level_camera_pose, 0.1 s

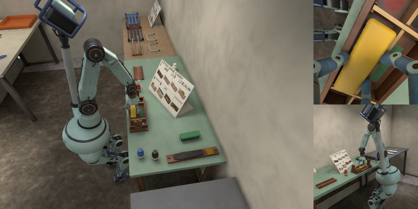R -181 1073 959, 0 100 1, 99 -1 13, 56, tips 0 -39 147, 30 17 146, -30 18 146. Base. Camera 1139, 0 73 69, 100 1 0
R455768490500600501599499513056t500500500i500500500m500500500 B500500500

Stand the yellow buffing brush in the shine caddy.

R455768490501600501599499513042t500501500i499500500m501500500
